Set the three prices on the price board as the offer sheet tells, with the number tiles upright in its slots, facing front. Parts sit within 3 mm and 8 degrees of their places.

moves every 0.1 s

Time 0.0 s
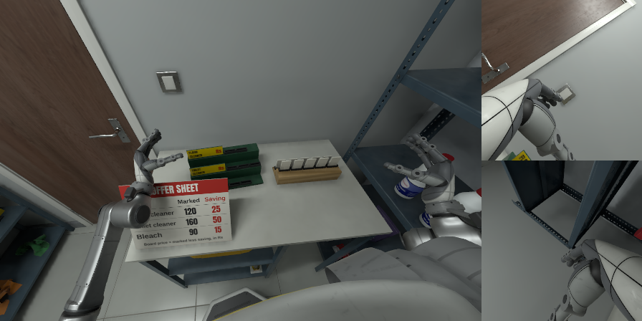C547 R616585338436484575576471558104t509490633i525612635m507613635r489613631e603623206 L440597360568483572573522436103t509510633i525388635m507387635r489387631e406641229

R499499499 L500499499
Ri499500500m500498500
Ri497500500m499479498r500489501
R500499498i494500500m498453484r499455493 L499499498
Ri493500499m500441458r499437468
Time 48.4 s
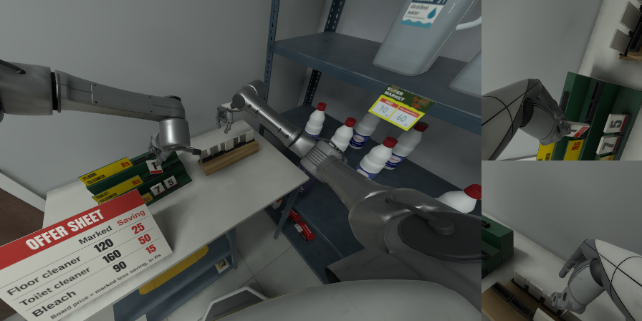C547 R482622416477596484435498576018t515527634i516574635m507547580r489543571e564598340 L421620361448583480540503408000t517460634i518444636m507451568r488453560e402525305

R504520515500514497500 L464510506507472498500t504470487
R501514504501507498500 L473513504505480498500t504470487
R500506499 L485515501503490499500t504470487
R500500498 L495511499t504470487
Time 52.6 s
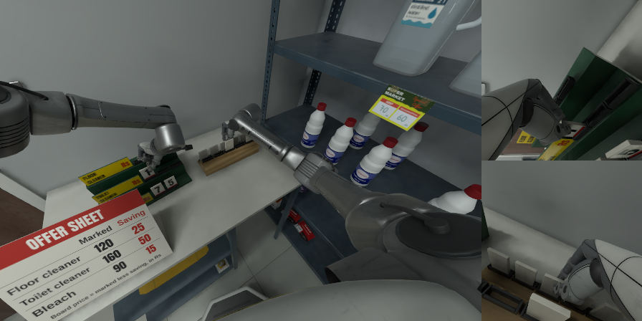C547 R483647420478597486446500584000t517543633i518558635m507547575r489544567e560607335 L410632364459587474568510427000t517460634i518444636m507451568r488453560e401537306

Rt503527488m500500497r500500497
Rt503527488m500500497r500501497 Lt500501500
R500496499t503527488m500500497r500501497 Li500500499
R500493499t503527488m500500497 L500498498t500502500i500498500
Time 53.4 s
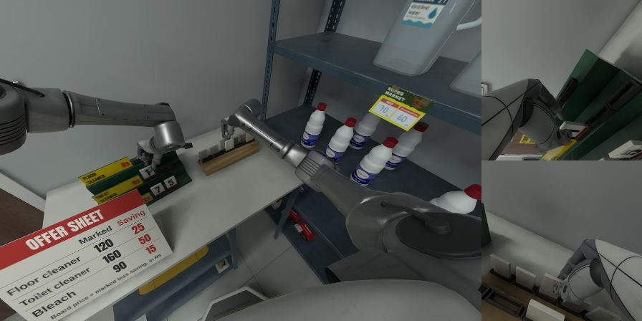C547 R483640419478597486444500583000t517543634i518558635m507548569r489545561e562605336 L410629364458587474568510427013t515471634i517430635m507452573r488454565e401535305

R499463487502482504500t503527488 L513473494499508501500t499506500m500499504r501501505
R497460478503476506500t503527488 L524471491499516502500t500502500m500500502r501502504
R493466470503472507500t503527488 L532473488498524503500t500499500m500500502r500501503
R489474464503469506500t503527488 L535476487498529503500m500500502
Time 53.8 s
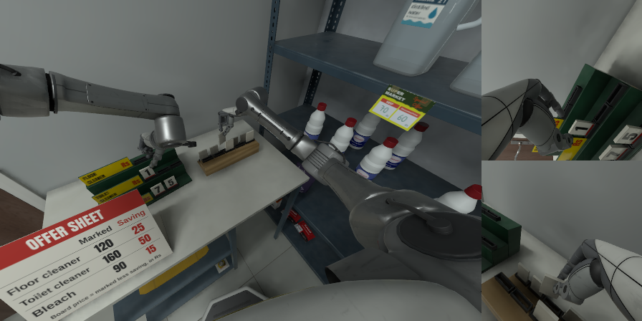C547 R481625411476596483421491561000t517543634i518558635m507548568r489546560e567600338 L419617361451586483550511414021t514476634i517424635m507452577r490456570e401524303

R486482462503468506500t503527488 L534481486497531503500m500500502
R484487461503469507500t503527488 L533485486497532503500
R483491461502469507500t503527488 L532489487497532503500
R483493461502468507500t503527488 L531491487497532503500m500501501
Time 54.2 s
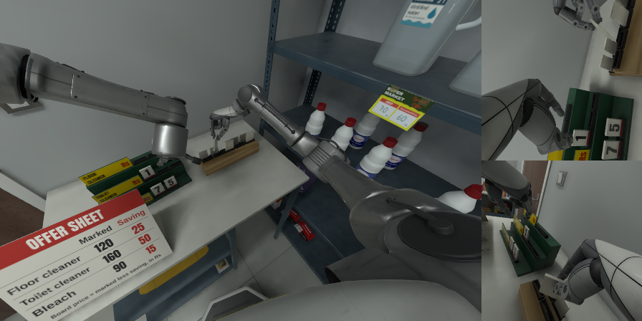C547 R475620395477595478404481519000t517543634i518558635m507548568r489546560e566598339 L433611357444582505504509400020t514475634i516424635m507452579r489456571e402513301

R482493460502468507500t503527488 L531491487498531502500
R481494458503469507500t503527488 L531492486498532502500m500501501
R480492456503469507500t503527488 L531493486497532502500m500500501
R479491455502470506500t502527488 L532492486497532503500
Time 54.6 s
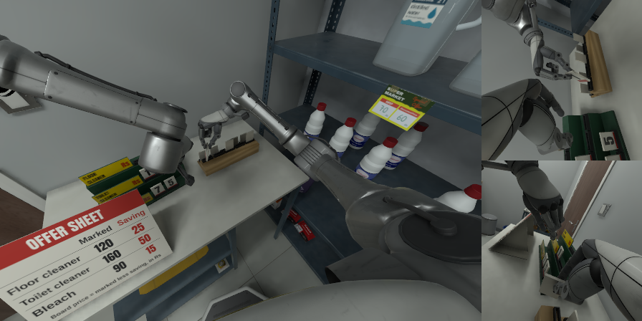C547 R467617378479594472408472474000t517543634i518558635m507548568r489546560e559598340 L447607353448581528457504410019t514475634i516424635m507453580r489456571e401506297

R480490457502476505500t502527488 L533492486497532503500
R482490461501482504500t502527488 L535491486498531502500
R486493469500490502500t502527488 L535490487498528501500e505485494
R490496477t502527488 L533490490498524501500e509485496
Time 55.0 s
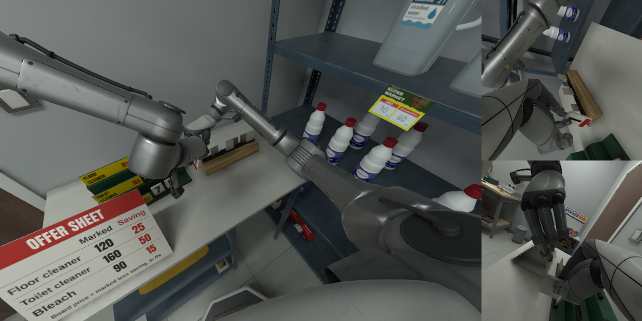C547 R460614362482594470420468450000t517543634i518558635m507548568r489546560e553598340 L463604348461580547422499438020t514475634i516424635m507453580r489456571e403500294

R496498486t502527488 L524495494498516501500
Rt502527488 L514500499499507500500
Rt502527488 L506501501499503499500
Rt502527488
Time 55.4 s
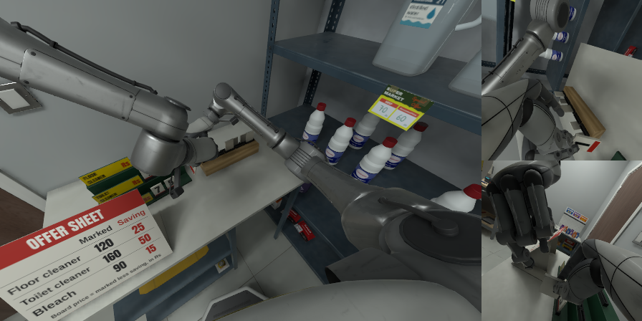C547 R459613359482593469420467450000t517543634i518558635m507548568r489546560e552599340 L470603347468580551413497451020t514475634i516424635m507453580r489456571e405498294

Rt502527488
Rt502527488
Rt502527488 L500500499500499501500t500499500
R500499499t502527488 L496506504497496505500t501496500i500503500
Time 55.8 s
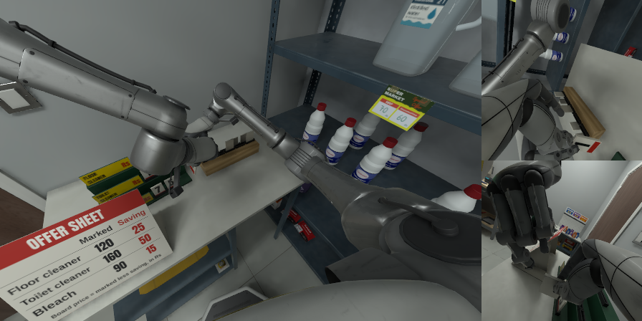C547 R459613359482593469420467450000t517543634i518558635m507548568r489546560e553599340 L470603347468580550413496450019t514475634i516424635m507453580r489456571e406498295

Rt502527488 L492512509494493509500
Rt502527488 L489517512493492511500i500504500
Rt502527488 L488520513493492512500t501497500i500504500
Rt502527488 L489518509495494508500
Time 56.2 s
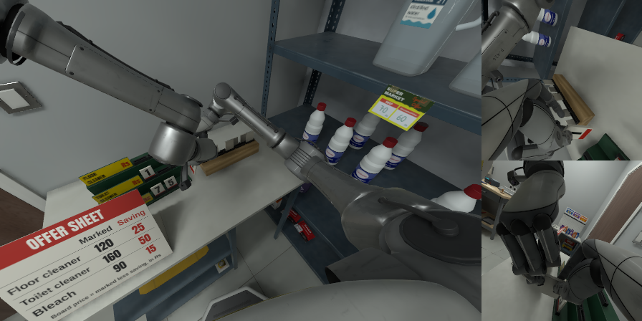C547 R458613359482593469420467450000t517543634i518558635m507548568r489546560e552599340 L464610351451578538421479442013t515471634i517428635m507453580r489456571e419496299

Rt502527488 L491513506t501497500i500504500
Rt502527488 L493506502t501497500i500504500
Rt502527488 Li500504500
Rt502527488 Lt500497500i500504500
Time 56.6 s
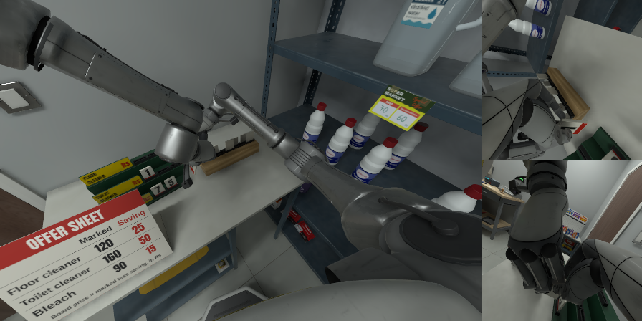C547 R459613359482593469420467450000t517543634i518558635m507548568r489546560e553599340 L462614353448578536423476441008t516467634i517432635m507453580r489456571e421498300

Rt502527488 Li500504500
Rt502527488 Lt500497500i500504500
Rt502527488 Lt500497500i500504500
Rt502527488 Lt500497500i500504500
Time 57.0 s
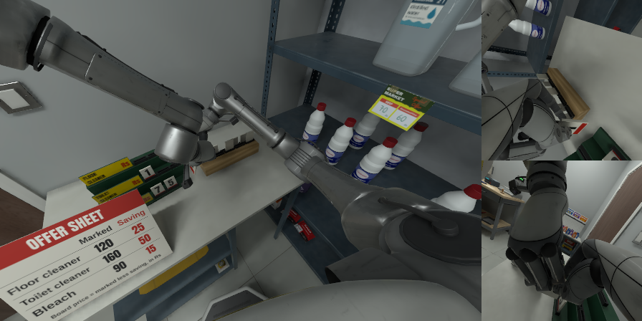C547 R459613359482593469420467450000t517543634i518558635m507548568r489546560e552599340 L462614353448578536423476441002t516464634i517437635m507453580r489456571e420498300

Rt502527488 Lt500497500i500504500
Rt502527488 L500500498t501497500i501505500
Rt502527488 Lt500497501i500501500
Rt502527488 Lt500497501i500499500
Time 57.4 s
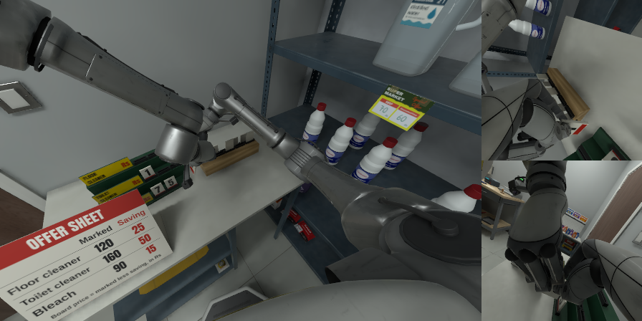C547 R458613359482593469420467450000t517543634i518559635m507548568r489546560e552599340 L462614353448578536423476441000t517461634i517440636m507453580r489456571e420498301

Rt502526488 Lt501496500
Rt502526488 Lt501494500
Rt502527488 Lt501493498i501508498m500500499
Rt501520492i503480491 Lt502483493i504519493m500500497r500500497
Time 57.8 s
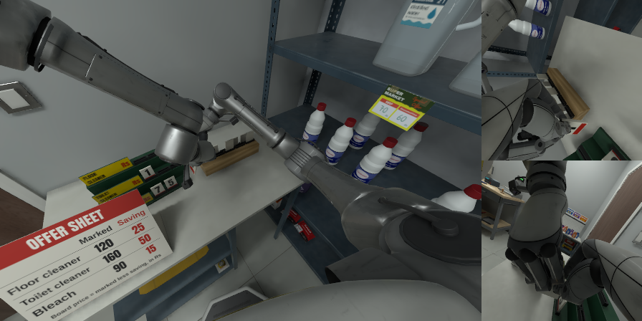C547 R459613359482593469420467450000t517543634i518558635m507548568r489546560e552599340 L462614353448578536423476441000t517458635i517439636m507453580r489456571e420498301

Rt500507498i501493498 L500498499t503473487i506529486m500500496
R500498498t500499500i499500500 Lt503472486i505530485r500500497
R500497498i498501500 L500498498t503473487m500500497r500500497
R500497499t500499499i499500499 Lt503473487m500500497r500500497
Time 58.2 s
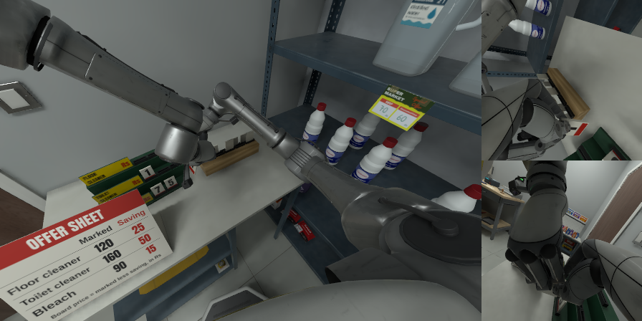C547 R459613359482593469420467450000t517541634i518560636m507548568r489546560e552599340 L462614353448578536423476441000t517456634i518441636m507453576r489456567e420498300

R501492501i500500499 Lt503473487m500500497r500500497
R503486505500501500500t499498499i499502499 L499500498t503473487m500500497r500499497
R505487512500505499500t499493501i499507500m500499503r500499503 L496505497t503473487m500500497r500499497
R506493520499511497500t498490501i498512500m500499505r500498506 L493511497501499500500t503473487m500500497r500499497
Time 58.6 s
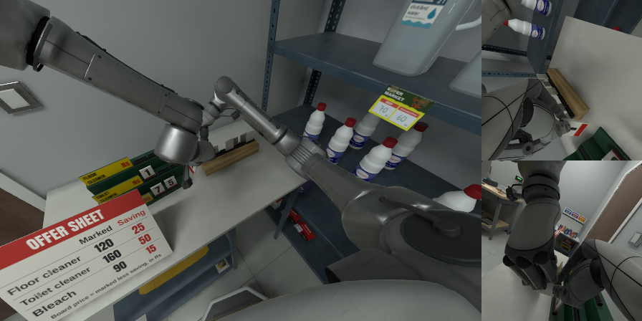C547 R460609362481593470418468452001t517538633i518563635m507548568r489546561e553597341 L461614353448578536423476441000t517456634i518441636m507453572r489455563e420499301

R508501529498520495500i499510500m500497506r500497507 L485512502502490499500t503473487m500500497r500499497
R509506535497527494500i499505500m499500507r500498507 L477509508504480498500t503473487m500500497
R509507536496530494500r500500505 L474505512506473497500t503473487m500499498r500499499
R509507534497532494500t500499500i500499501m500501505 L474502514507469497500t503473487m500499498
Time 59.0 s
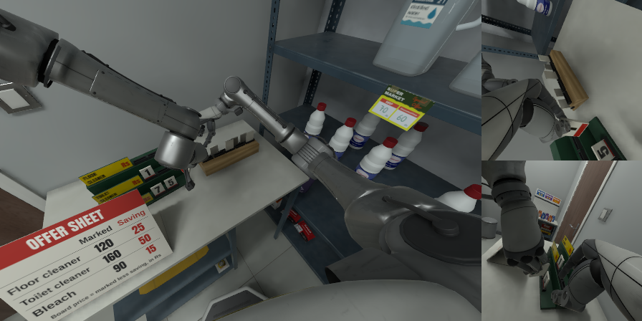C547 R463611376479593472405474485013t515530634i516573635m507547576r489543569e559597341 L453619356443578526440481423000t517456634i518441636m507452569r489454560e416505303

R508507531497532493500m500500502r500500502 L475499514507468497500t503473487
R507507530497532493500m500500502 L476498514508467497500t503473487
R506507530498533493500m500500502 L476497515508467497500t503473487
R506507531498533493500 L476498515507467497500t503473487
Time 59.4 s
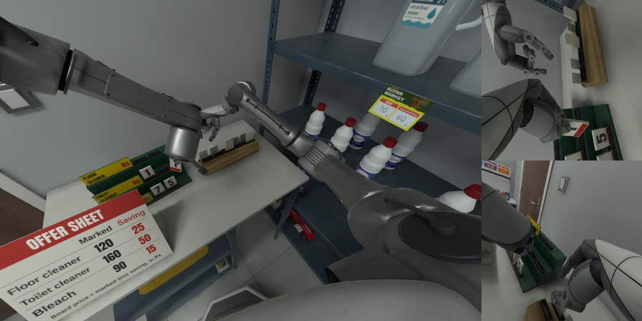C547 R466614390476594477407484532013t515530634i517572636m507547579r489543571e564598340 L442619362439579505482493402000t517456634i518441636m507452568r489454560e416511306

R506508532497532493500 L476498515507467497500t503473487
R506510532497531493500 L475499515507467497500t503473487
R506512532498530493500 L474501515507467497500t503473488
R504515529499527494500 L472504514507467497500t503473488
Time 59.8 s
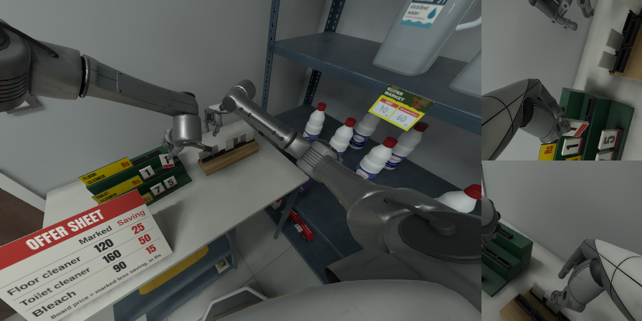C547 R470618405477596482429496571013t515530634i517572636m507547580r489543571e561599340 L432619368446583484531502405000t517456634i518441636m507452568r489454560e417518308

R502518520499520495500 L471508512507469498500t503473488
R500519509500513497500 L473511510506474498500t503472487
R499512501 L482514506504483499500t503472487
R500504498501502499500 L491515502502492500500t503472487
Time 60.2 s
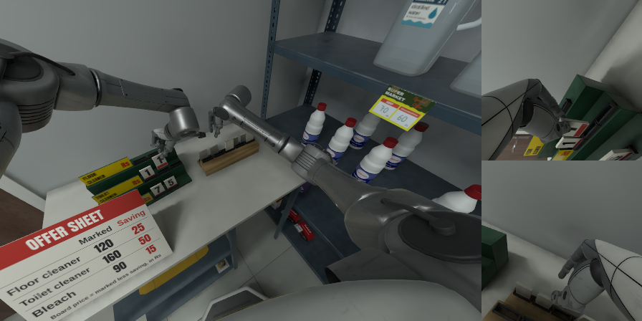C547 R471626411478596486446500584013t515530634i517572636m507547580r489543571e558601338 L422624372458586472565507424000t517457634i518441636m507452568r489454560e417529311

R500499498 L497509499t503472487
L500502499501500500500t503472487
L500499499t503472487
Lt503472487
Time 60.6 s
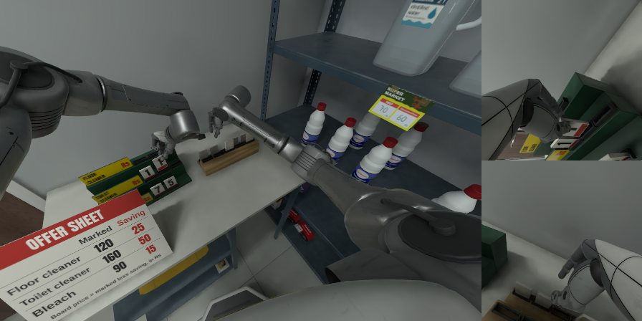C547 R470626411478597486446500584013t515530634i517572636m507547580r489543571e558601338 L421627373459587472566508426000t517457634i518441636m507452568r489454560e417531311

Lt503472487
Lt503472487
L500500497501502501500t503472487
L500501495502506501500t503472487
L500501495502507501500t503472487
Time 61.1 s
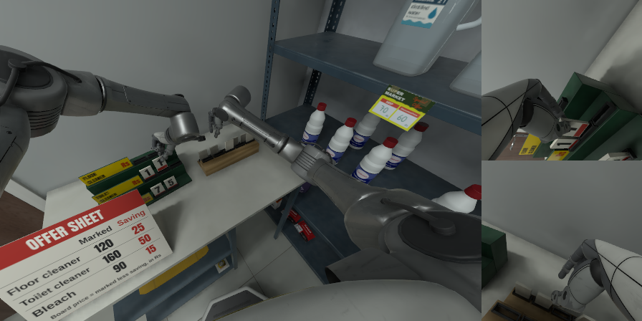C547 R470626411478597486446500584013t515530634i517572636m507547580r489543571e558601338 L421627372457587475563509423000t517457634i518441636m507452568r489454560e417530311

L499501497t504472487
L499501498t504472487
Lt504472487
Lt504472487
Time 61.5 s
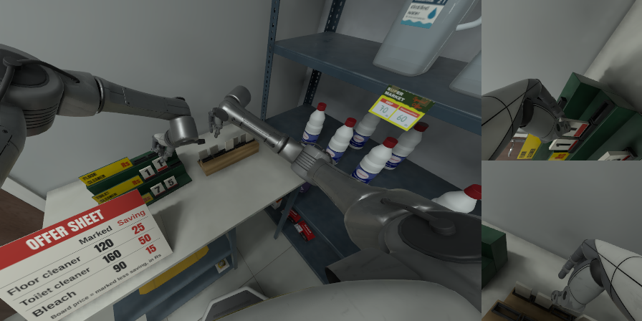C547 R470626411478597486446500584013t515530634i517572636m507547580r489543571e558601338 L421628372456587477561510421000t517457634i518441636m507452568r489454560e416530311

Lt504472487
Lt504472487
Lt504472487
Lt504472487
L499499499t504472487
Lt504473487
L499499498t504473487
Lt504473487
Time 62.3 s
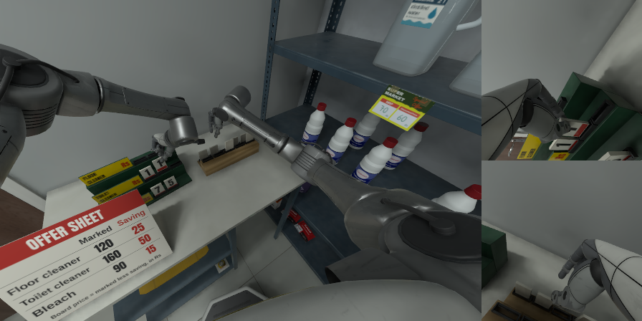C547 R470626411478597486446500584013t515530634i517572636m507547580r489543571e558601338 L421628372456587477561510421000t517456634i518441636m507452568r489454560e416530311

Lt504473488
Lt504473488
Lt504473488
L500501499500501500500t504473488
L500503499t504472487
L500505498t504472487
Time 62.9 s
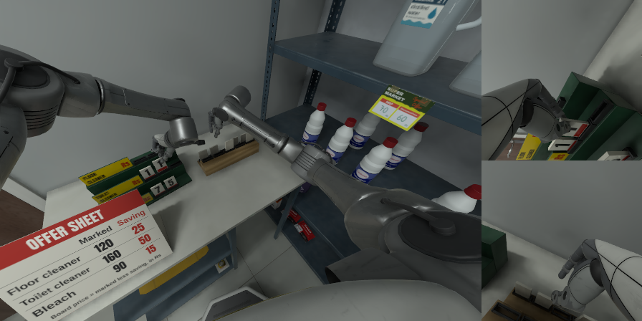C547 R470626411478597486446500584013t515530634i517572636m507547580r489543571e558601338 L421629372455586477560510421000t517457634i518441636m507452568r489454560e416530311

L500508498t504472487
L500509499t504473488
L500506499t504473488
Lt504473488
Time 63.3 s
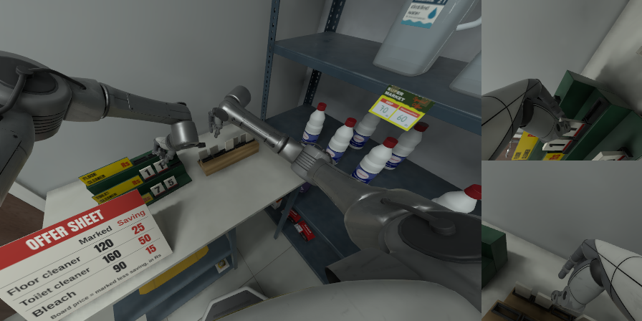C547 R470626411478597486446500584013t515530634i517572636m507547580r489543571e558601338 L421632372455586477560510421000t517457634i518441635m507452568r489454560e417533311

Lt504473488
Lt504473488
Rt500498500i500501499 Lt503479492i504523490
R500496500t500497500i500502499 Lt501493497i501508497
R499494502i500502500 L500500498t500501500i500499500
R498497501
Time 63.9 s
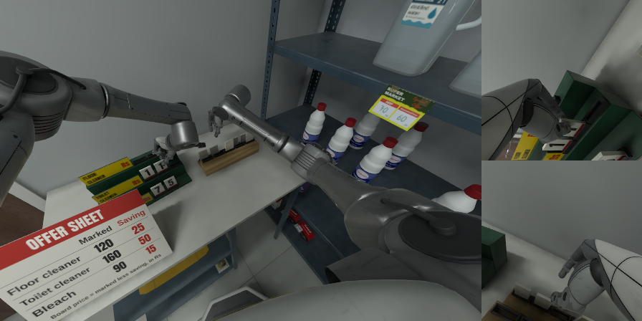C547 R470625412478597486446500584016t515527634i517573635m507547580r489543571e557600339 L421632372455587477560510421000t517458634i518440636m507452568r489454560e417533311

R497503498 Li500499500
R499509496 L499499499t500501500
R502512496500501500500 L499498499t500502500i500498500
R502508497 L500496499t499507499i499493499m500501503r500501503
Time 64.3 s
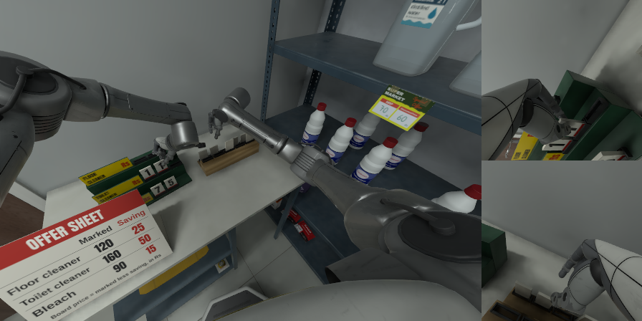C547 R470628411478597486446500584017t515527634i517574636m507547580r489543571e557602338 L421632372455586477560510421000t517460634i518439636m507452568r489454560e417533311

L500493498t498511499i499489499m500501505r500501506
L501484498t498512500i499488500m500503506r500501506
L503475496500501500500t498510500i499491500m500501507r500501506
L513470491499510501500t499506501m500500505r500501505
